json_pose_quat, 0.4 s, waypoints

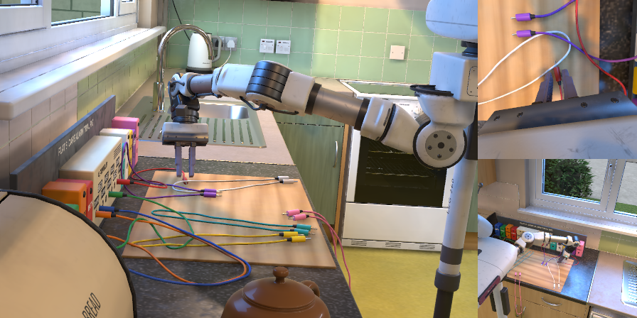R 761 -280 32, -7 46 -89, 99 16 1, 19. Base. Camera 705 1407 456, -4 -97 -22, -100 3 7
{"arm": {"position": [0.761, -0.280, 0.032], "rotation": [0.178, -0.629, -0.740, -0.156], "gripper": 0.019}, "base": [0.000, 0.000, 0.000]}

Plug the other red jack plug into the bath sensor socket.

{"arm": {"position": [0.762, -0.279, 0.020]}}
